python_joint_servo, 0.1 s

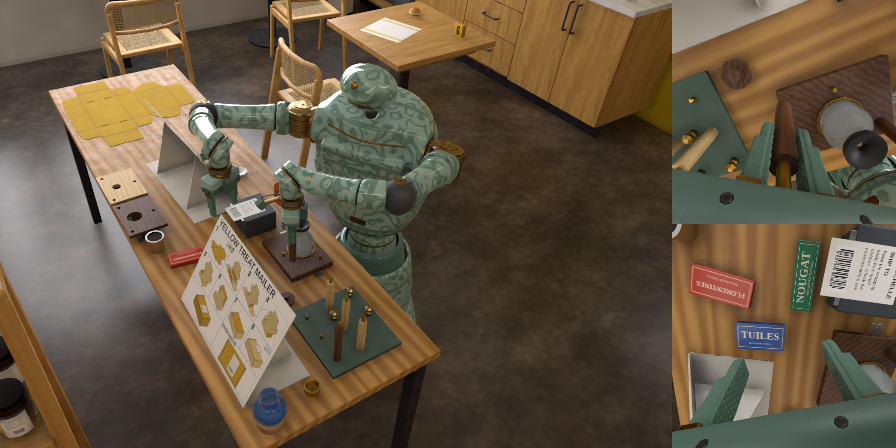R joints 108 64 -80 114 -128 127 107, 470 -310 197, 0 0 -100, -98 19 0, 74. L joints 116 -1 -93 84 136 -107 55, 472 -74 177, 0 1 -100, -89 -46 -1, 21. Torso joints 211. Base. Camera 1548 557 1292, -69 -32 -65, -45 89 4
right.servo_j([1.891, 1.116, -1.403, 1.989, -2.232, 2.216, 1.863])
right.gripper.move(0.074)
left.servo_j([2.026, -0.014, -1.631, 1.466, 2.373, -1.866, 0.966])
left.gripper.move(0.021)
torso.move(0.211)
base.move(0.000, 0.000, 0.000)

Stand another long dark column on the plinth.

right.servo_j([1.890, 1.117, -1.402, 1.990, -2.232, 2.215, 1.863])
left.servo_j([2.047, -0.130, -1.643, 1.448, 2.383, -1.821, 1.075])
left.gripper.move(0.015)
base.move(0.000, 0.000, 0.001)
